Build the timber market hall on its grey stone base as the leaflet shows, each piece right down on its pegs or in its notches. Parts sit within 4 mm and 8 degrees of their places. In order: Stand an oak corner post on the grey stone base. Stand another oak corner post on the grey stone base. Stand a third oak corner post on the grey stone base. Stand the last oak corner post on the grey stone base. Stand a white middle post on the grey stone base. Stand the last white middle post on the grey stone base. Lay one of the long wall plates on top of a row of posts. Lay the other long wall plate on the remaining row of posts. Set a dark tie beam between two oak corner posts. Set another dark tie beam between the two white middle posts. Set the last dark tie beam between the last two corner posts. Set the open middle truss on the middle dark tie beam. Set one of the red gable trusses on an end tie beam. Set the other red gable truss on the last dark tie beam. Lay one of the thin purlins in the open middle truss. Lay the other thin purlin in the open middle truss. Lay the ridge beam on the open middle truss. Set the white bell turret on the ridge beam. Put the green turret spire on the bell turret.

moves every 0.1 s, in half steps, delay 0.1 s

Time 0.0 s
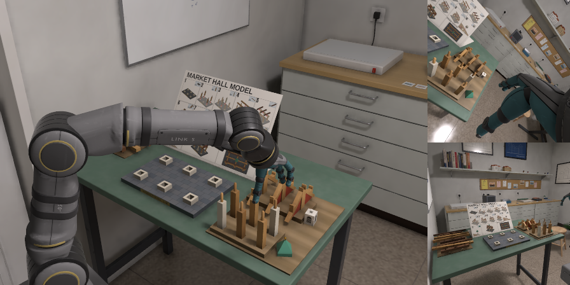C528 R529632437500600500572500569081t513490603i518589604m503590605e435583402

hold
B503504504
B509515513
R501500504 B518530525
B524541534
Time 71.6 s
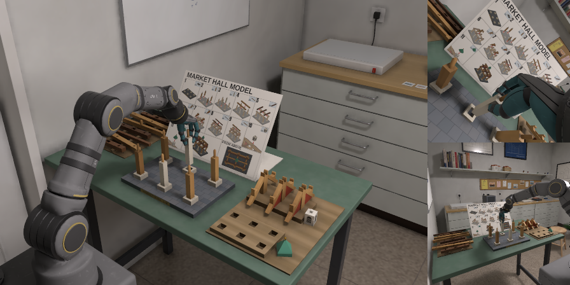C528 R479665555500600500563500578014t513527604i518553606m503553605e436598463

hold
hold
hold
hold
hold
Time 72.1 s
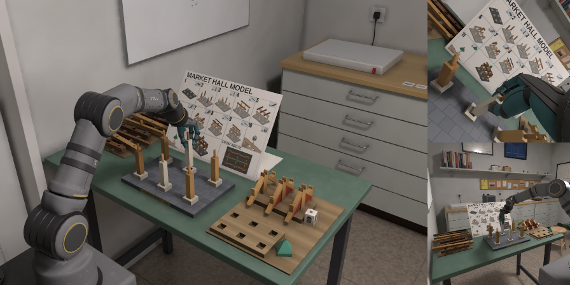C528 R478667555500600500563500578014t513527604i518553606m503553605e436598463

hold
hold
Ri499492497m501497499
R502500499
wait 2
R501504496504502501500
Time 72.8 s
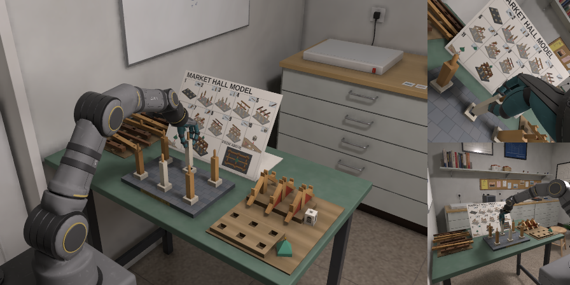C528 R479667555500600500563500578014t513527604i517553605m504553605e436598463

R501508496506502501500
R501512496508502502500
R503514497
R502514499
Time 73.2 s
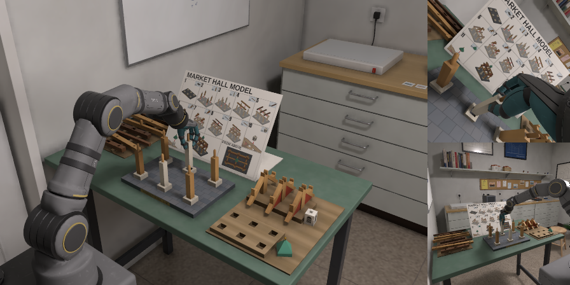C528 R479668555500600503564498577014t513527604i517553605m504553605e436598463

R502514499
R500518498
R500524498
R500524498
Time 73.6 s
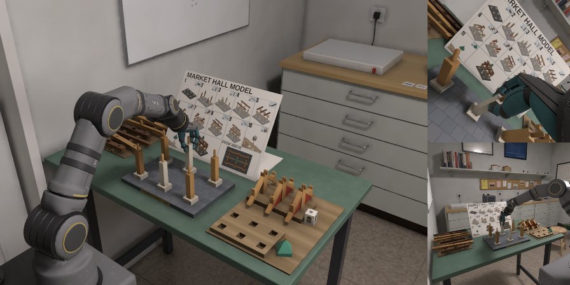C528 R479670555499600504564498577014t513527604i517553605m504553605e436598463

R502518500
R502510500
hold
hold
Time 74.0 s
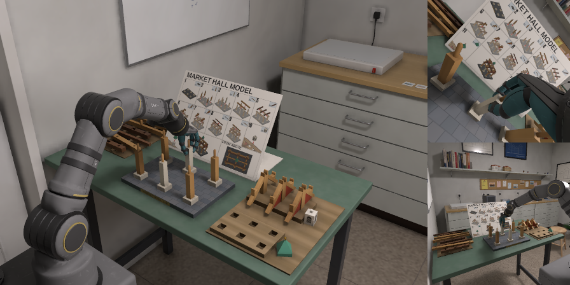C528 R479674555499600504564498577014t513527604i517553605m504553605e436599464

R500502498t501508498i500494499
Rt500503500i500498500m500499500
Rt500499500i500501500m500501500
Rt500499500m500502500
Rt500498500i500502500m500502500
Rt500498500i500502500m500503500
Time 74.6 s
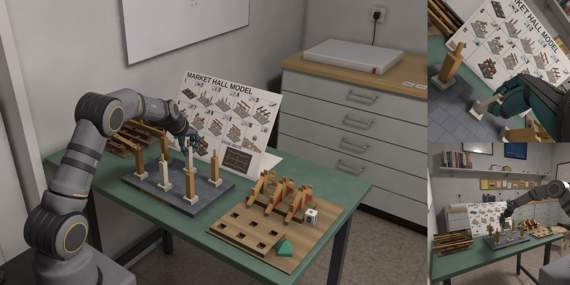C528 R479674555499600504564498577017t513525605i517554605m504555605e436599464

Rt500495500i500505500m500504500
Ri500504500m500503500
hold
hold
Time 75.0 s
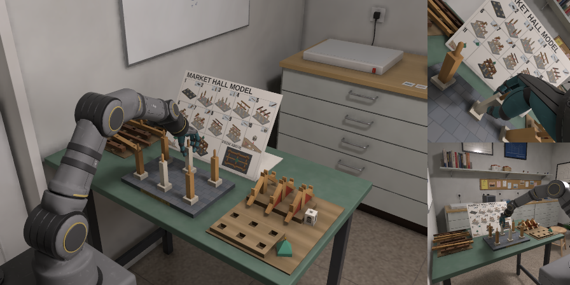C528 R479674555499600503564498577024t512521605i517558605m504558605e436599464

hold
R502498499
R502496499
R502486500
R500474500
R500452500
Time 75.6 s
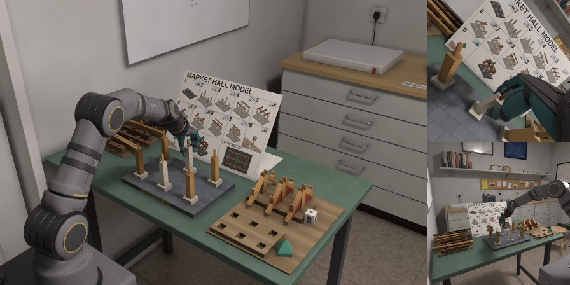C528 R479673555499600504564498577026t512520605i517559606m504559605e436599464

R500432500
R500418508502502499500
R501416519504504493500e496492493
R502428542509506488500
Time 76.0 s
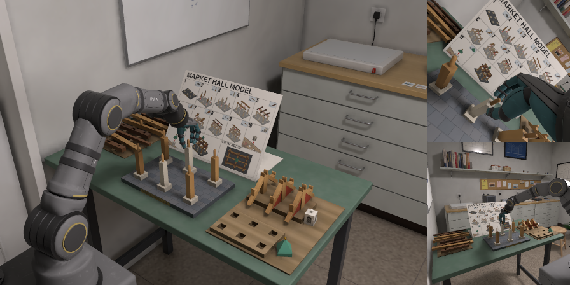C528 R479665555500600504564497577026t512520605i517559606m504559605e435597462

R501444560513508483500
R502464565512508485500
R501476554509506488500
R502488533
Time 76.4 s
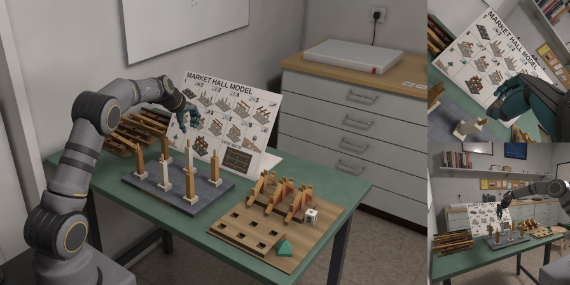C528 R479655563507599509566489574026t512520605i517559606m504559605e434598465

R502494517
hold
hold
hold
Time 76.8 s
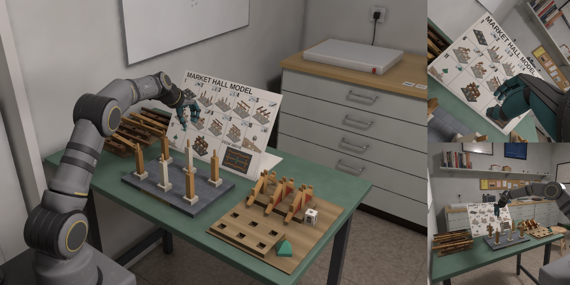C528 R479653567510599511567485573026t512520605i517559606m504559605e433601468

hold
B502505500
B506514500
B511524500
B516533500
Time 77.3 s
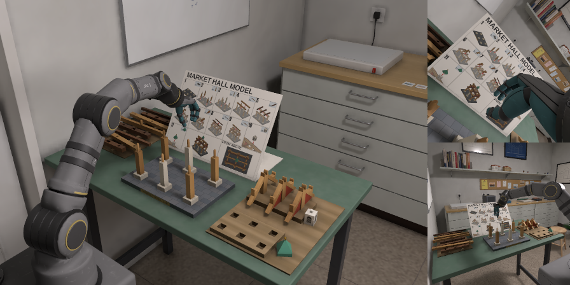C528 R478653569510599511567485573026t512520605i517559606m504559605e432601470

B520542500
B523549500
B526555500
B528560500
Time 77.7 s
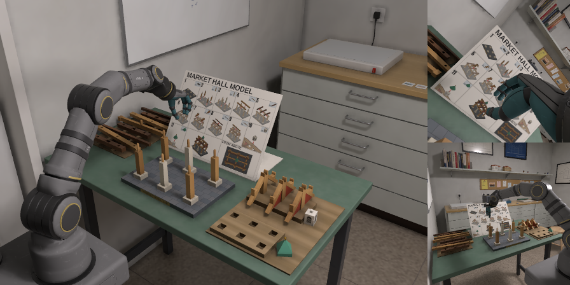C528 R470653585510599511567485573026t512520605i517559606m504559605e424601486

B530564500
B530565500
B530565500
B529562501
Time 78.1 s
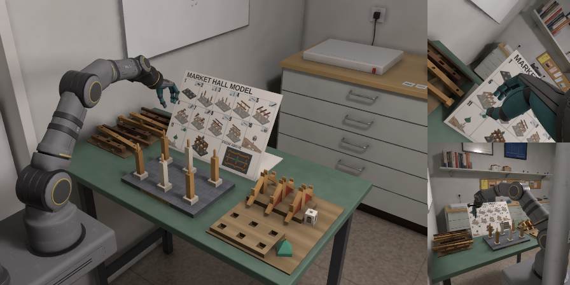C528 R459653608510599511567485573026t512520605i517559606m504559605e412601511

B528559501
B525553500
B522547500
B518539500
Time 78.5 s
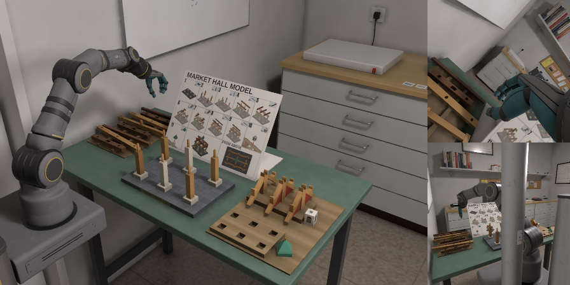C528 R446654636510599511567485573026t512520605i517559606m504559605e400601535

B514531500
B510521500
B505510500
hold
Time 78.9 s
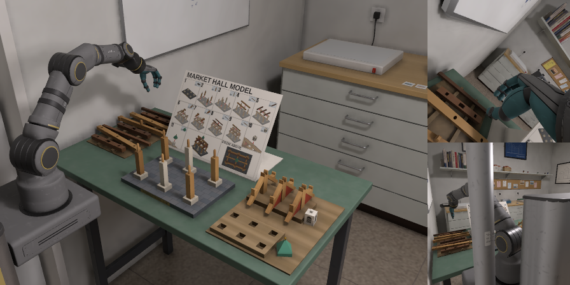C528 R439653648510599511567485573026t512520605i517559606m504559605e394601548

hold
hold
hold
hold
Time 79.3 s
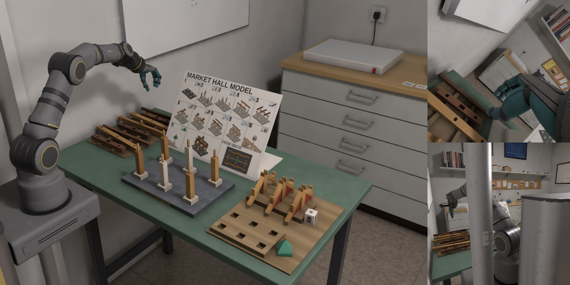C528 R439653649510599511567485573026t512520605i517559606m504559605e393601549

hold
R503512497t500501500i500498500m500499501
R503528495m500499501
R504554493m500499500
R504576493
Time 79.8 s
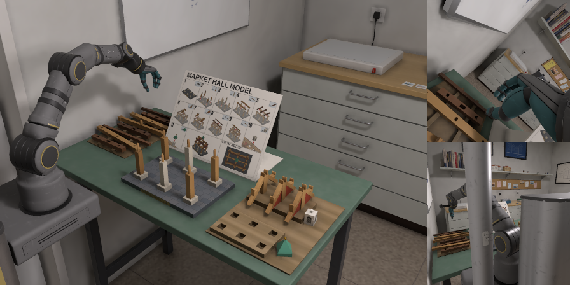C528 R439655649510599511567485573025t512520605i517558606m504558606e393601549

R504600493
R503616495502498499500
R501618496
R500606498
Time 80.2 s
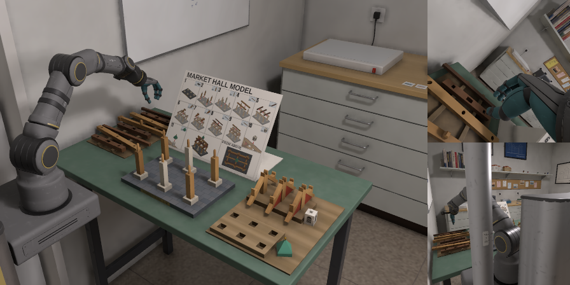C528 R439669648510599511567485573024t512521605i517557606m504558605e393603552

R500584498500500500500
R500560498
R500536498
hold
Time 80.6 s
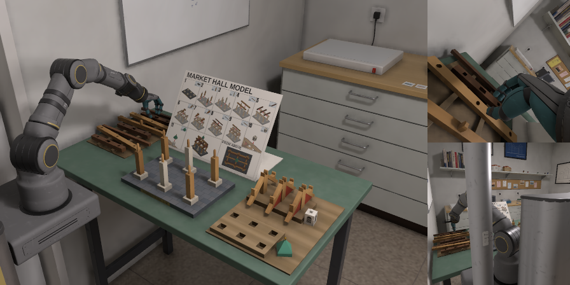C528 R439684648511599511566484573024t512521605i517557606m504558605e391607556

R500506498
hold
hold
R502516499
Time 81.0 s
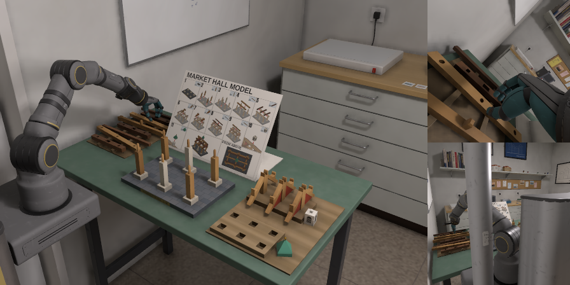C528 R439686648511599511566484573024t512521605i517557606m504558605e391608557

R502530500
R502536500
R502530500
R500520500
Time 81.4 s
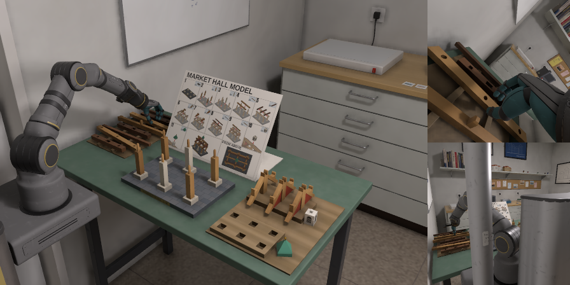C528 R439690648511599511566484573024t512521605i517557606m504558605e391610558

R500512498
R500506500
hold
Rm499500500
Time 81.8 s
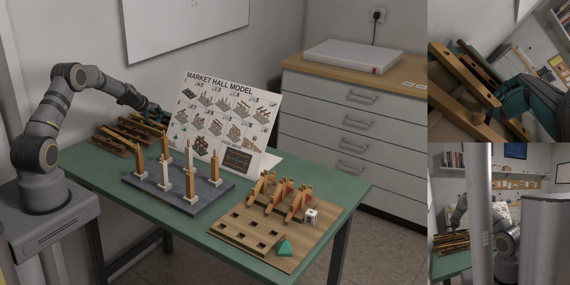C528 R439692648511599512566484573024t512521605i517557606m504557605e390611559

hold
hold
R502500499
hold
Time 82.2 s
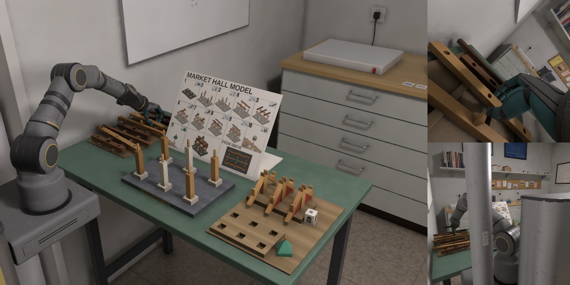C528 R439692648511599511566484573024t512521605i517557606m503557605e390611560

hold
Rt500506500i500494500m500496501
R502500499
Rt500506500i500494500m501495500
Rt500501499i500499499m500496499
Rt501507498i500495498m500497499
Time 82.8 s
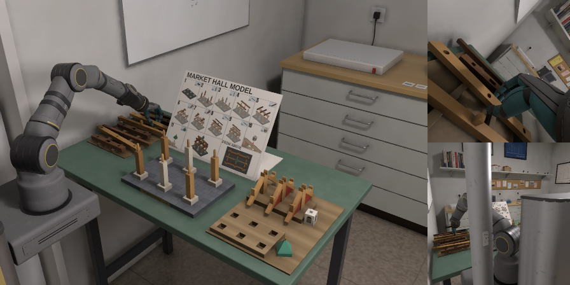C528 R440692648511599511566484573017t512524605i517553606m503554606e390611560

R500502500t501513496i500492497m500496498
Rt501517495i500490497m501496498
R500498500
R500486500m500495498
R502468499i499490497
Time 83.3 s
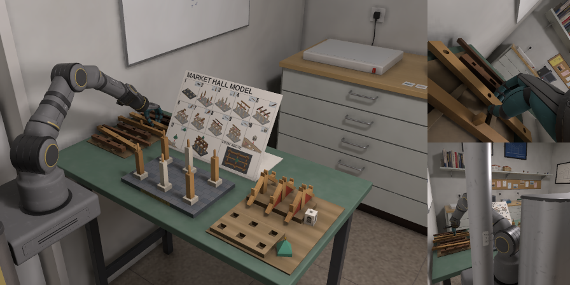C528 R439692648511599511566484573015t513525605i518553605m504554605e390612560

R502438499502500500500
R502410499
R500382498
R500362498
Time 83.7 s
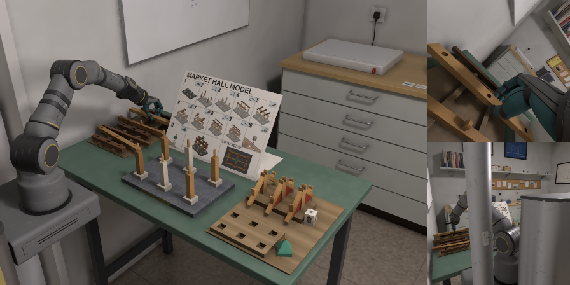C528 R440683648511599512566484573015t512525605i518553605m503553605e391608557

R504352493
R509350482
R520364455
R532382430
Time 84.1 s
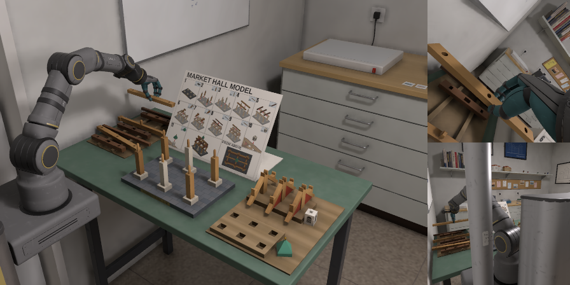C528 R440661647511599512566484573015t512525605i518553605m503553605e392601550

R544412400500498502500
R555440382
R558466368500498502500
R562486363500498502500
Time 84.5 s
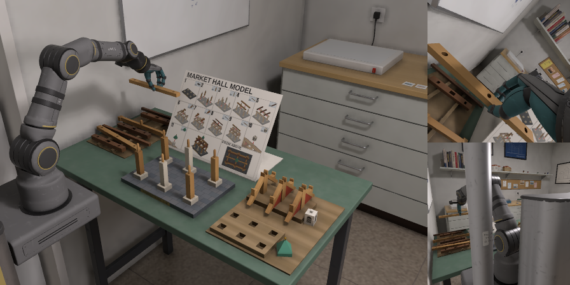C528 R447647632510599513566484574015t512525605i518553605m503553605e393592537

R563500359500498502500t503515495
R563508359500498502500
R563514359500498502500
R563514359500498502500
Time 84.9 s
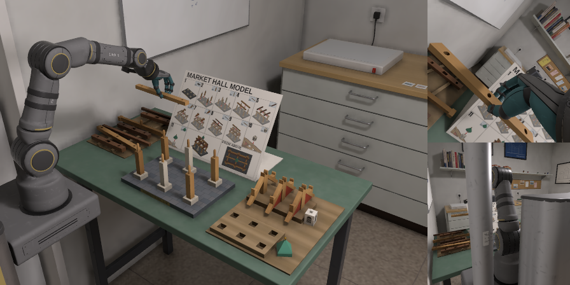C528 R456647610509599513565484574015t513525605i518553605m503553605e392586523

R565516360500496502500
R565514360
R565514360502496500500
R563514359
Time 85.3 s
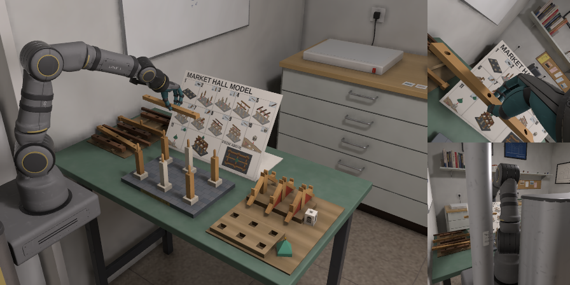C528 R466649588508599513564485575015t513525604i518553605m503553605e389584515

R563514359
R562516363500498500500
R557518372
R551520387500498502500t501515496
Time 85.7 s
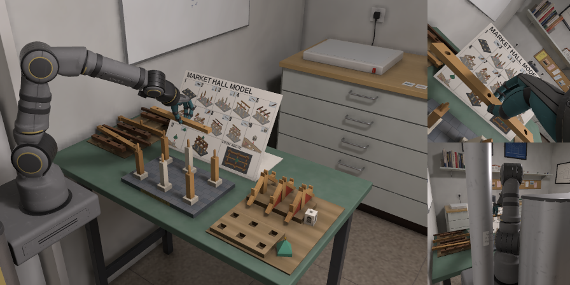C528 R475651569508599514563484576015t513525604i518553605m503553605e389583511

R538520417
R525520444
R514518470
R508512485
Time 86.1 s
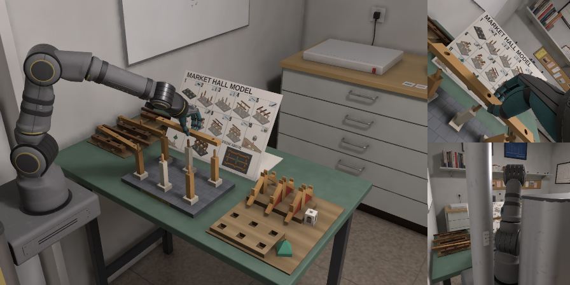C528 R481654554507599514563485576015t513525605i518553605m503553605e393584508

hold
R503504497
hold
hold
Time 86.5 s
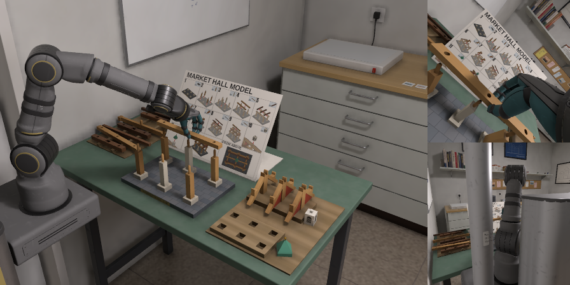C528 R482656552507599514563485576015t513525605i518553605m503553605e394585508

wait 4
R500500502
hold
hold
R501502502500498502500t500515495m501496499
R503506503497496503500
R503510503495494503500
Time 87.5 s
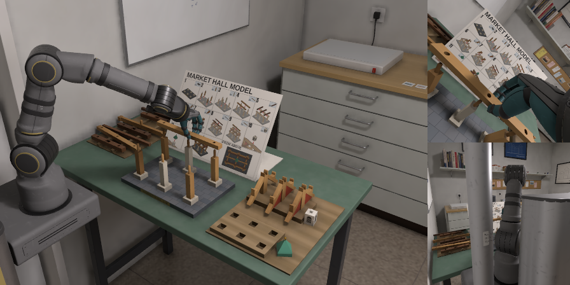C528 R482656552507599514563485577015t513525605i518553605m503553605e394585508

R503512503495494505500
R501512502
R501512502
R500514500e508502492
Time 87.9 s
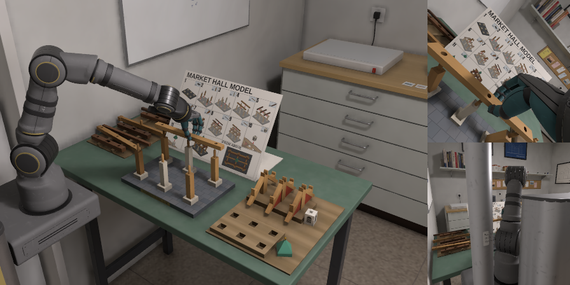C528 R482658552504599512561488579015t512525605i518553605m504554606e396585508

R500516500
R500512500
hold
hold
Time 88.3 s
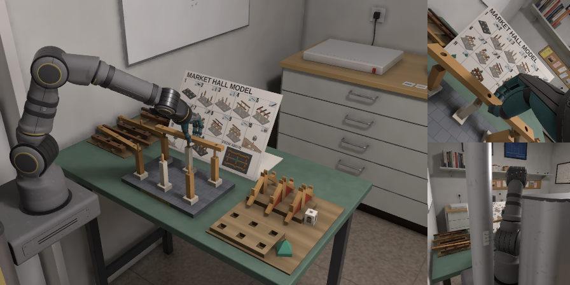C528 R482660552504599512561488579015t512525604i518553605m504554606e398586507

hold
R502502500t503514496
R502496500
R502492500
R500488502
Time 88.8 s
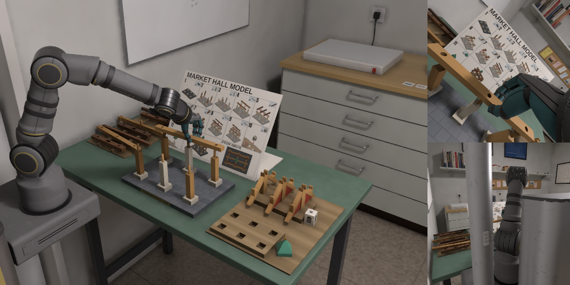C528 R482660552504599512560488579015t512525605i518553605m504554606e398586507

hold
R500492502
R502496500
hold
